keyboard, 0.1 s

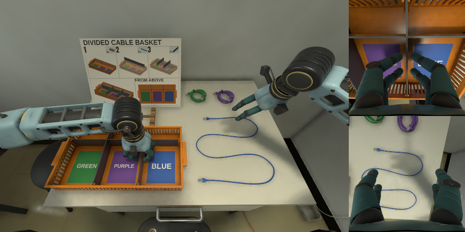R 277 394 338, 4 94 33, 98 -9 16, 112, tips 19 -66 131, 19 66 131, -19 66 131, -19 -66 131. L -116 505 228, -2 100 1, 100 2 -2, 16, tips 19 16 131, 19 -16 131, -19 -16 131, -19 16 131. Base. Head 0 52. Camera 1321, 0 79 62, 100 0 0

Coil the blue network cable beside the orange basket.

L> r12
